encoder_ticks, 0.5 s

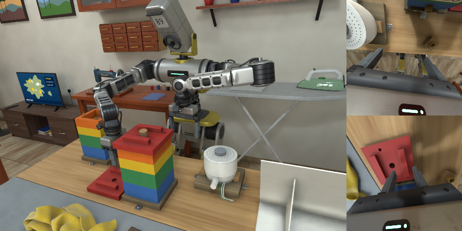R joints 78 19 -83 73 -102 90 138, 517 -77 93, 0 0 -100, -99 -10 0, 44. L joints 105 45 -103 128 -83 82 -101, 330 140 172, 0 0 -100, -5 -100 0, 110. Torso joints 411. Base. Camera 1100 568 607, -79 -49 -38, -50 86 -7
2936,2259,1104,2881,891,3071,3618,44,3247,2560,874,3507,1105,2978,896,110,411,0,0,2048

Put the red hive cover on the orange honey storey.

2919,2258,1098,2873,881,3051,3616,44,3247,2561,874,3506,1105,2978,895,110,411,0,0,2048
